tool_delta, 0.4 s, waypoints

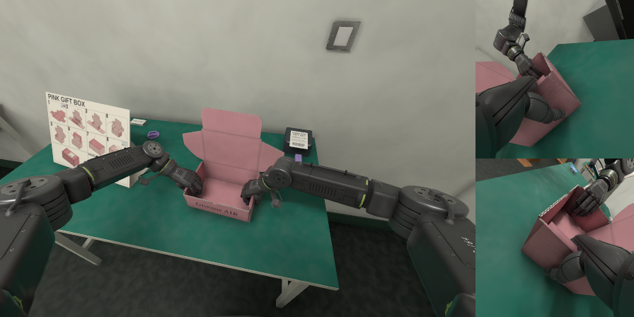R 52 581 355, 12 99 -1, -95 12 28, 8, tips 13 31 104, 18 48 106, 3 53 105, -11 51 102, -25 48 91. L -166 573 390, 19 98 -3, -93 19 30, 10, tips 15 -30 105, 18 -48 105, 4 -56 105, -10 -54 102, -24 -52 92. Base. Camera 603, 0 71 71, 100 0 0

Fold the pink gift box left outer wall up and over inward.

R496501502500500500492t500508498i500494498m500500500r500501500l502500501 L496502502500501499490t499490497i500502499m500500500r500500500l501501500 B500499500
